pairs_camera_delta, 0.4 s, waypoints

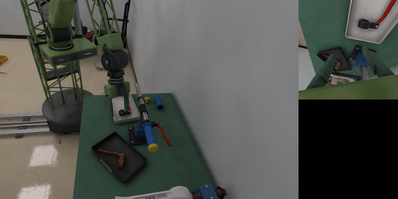R -142 58 856, 1 93 37, 68 -27 68, 79. Camera 694, 12 -77 -63

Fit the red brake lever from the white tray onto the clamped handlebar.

position x=+1 y=-68 z=+108 rotation rx=-9.0 ry=+25.1 rz=+3.7
